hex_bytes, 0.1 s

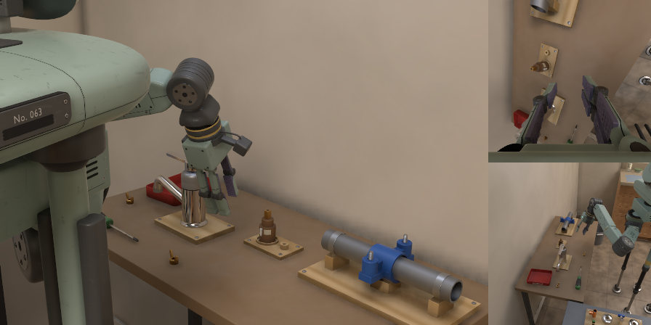R -35 475 1204, 22 94 27, -45 35 -82, 44. Base. Camera 1413, 0 32 95, 100 0 0

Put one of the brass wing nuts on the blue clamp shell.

6F588888177E7E694AA1F800800800
